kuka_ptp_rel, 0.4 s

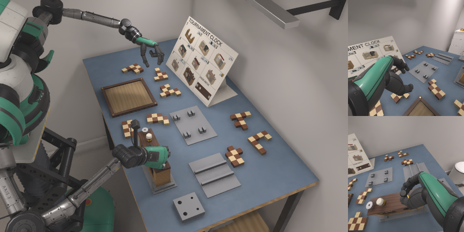R joints 31 48 -38 112 55 -52 66, 498 -87 169, -4 71 -71, 98 -9 -15, 15, tips 14 29 124, 24 60 126, 7 58 125, -10 43 56, -22 41 51. L joints 100 91 -116 90 159 -36 -44, 488 409 207, 16 -61 -78, -96 7 -26, 41, tips 14 -19 125, 24 -75 126, 6 -74 125, -10 -40 66, -21 -39 59. Torso joints 319. Base. Camera 520 -858 1096, 4 71 -70, 100 -5 0

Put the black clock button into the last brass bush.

R: PTP_REL {A1 -0.25, A2 -0.16, A3 -0.14, A4 -0.30, A5 -0.22, A6 0.37, A7 -0.18}
R: GRIP(0.4)
L: GRIP(41.0)
